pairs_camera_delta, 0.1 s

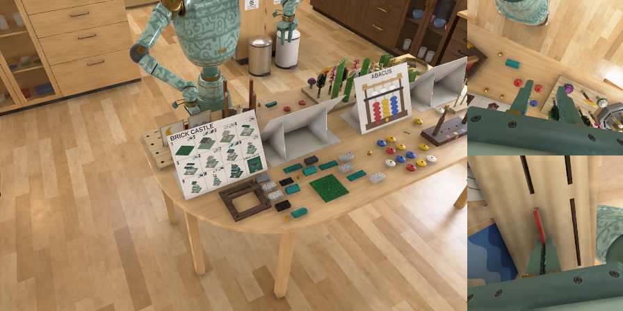R -217 -178 1879, 2 73 69, -48 -59 65, 4. L 294 -640 1936, 2 72 69, 80 -42 42, 40. Base. Camera 1209, -2 -72 -69

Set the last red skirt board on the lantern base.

R: position x=-1 y=-8 z=-7 rotation rx=-0.1 ry=+0.0 rz=+0.0 grip=-4 | L: position x=+0 y=+0 z=+0 | base forward=+0 left=+0 turn_left=+0.0
